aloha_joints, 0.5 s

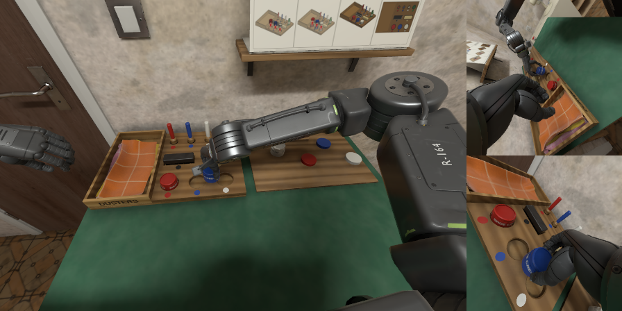R joints 100 31 -108 117 55 -64 79, 488 -24 873, -1 -1 -100, 94 33 -1, 43, tips 13 11 104, 18 67 105, 3 66 106, -10 59 102, -23 61 92. L joints 94 78 -78 105 123 -77 -72, 455 300 1001, 28 -2 -96, 9 100 1, 19, tips 16 -28 105, 18 -60 105, 3 -60 105, -10 -61 102, -23 -62 92. Torso joints 626. Base. Head -12 46. Camera 132 -15 1297, 68 -14 -72, -20 -98 0
[1.642, 1.355, -1.365, 1.832, 2.152, -1.344, -1.260, 0.24, 0.016, -0.028, 0.105, 0.018, -0.060, 0.105, 0.003, -0.060, 0.105, -0.010, -0.061, 0.102, -0.023, -0.062, 0.092, 1.753, 0.539, -1.886, 2.050, 0.954, -1.110, 1.385, 0.53, 0.013, 0.011, 0.104, 0.018, 0.067, 0.105, 0.003, 0.066, 0.106, -0.010, 0.059, 0.102, -0.023, 0.061, 0.092, 0.626, 0.000, 0.000, 0.000, -0.202, 0.801]

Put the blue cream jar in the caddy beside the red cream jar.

[1.642, 1.356, -1.365, 1.834, 2.152, -1.343, -1.259, 0.23, 0.016, -0.028, 0.105, 0.018, -0.060, 0.106, 0.003, -0.060, 0.105, -0.010, -0.061, 0.102, -0.023, -0.062, 0.092, 1.717, 0.382, -1.877, 1.947, 0.930, -1.140, 1.462, 0.35, 0.014, 0.032, 0.100, 0.017, 0.053, 0.103, 0.004, 0.058, 0.104, -0.010, 0.060, 0.102, -0.023, 0.061, 0.092, 0.626, 0.000, 0.000, 0.000, -0.201, 0.801]
